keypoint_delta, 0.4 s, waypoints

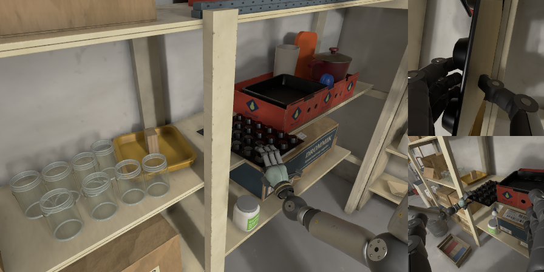R 848 216 819, -98 17 7, 9 13 99, 126, tips 0 -75 145, 23 74 147, 0 74 147, -23 74 147. L 212 562 796, -29 -23 93, -6 97 22, 18, tips 0 10 143, 23 -25 147, 0 -26 147, -23 -26 147. Camera 1568, 0 52 86, 100 1 0

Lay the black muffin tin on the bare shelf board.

R500500500500500499500500499 L501506500501499498499524506t500500500i500500500m500500500r500500500
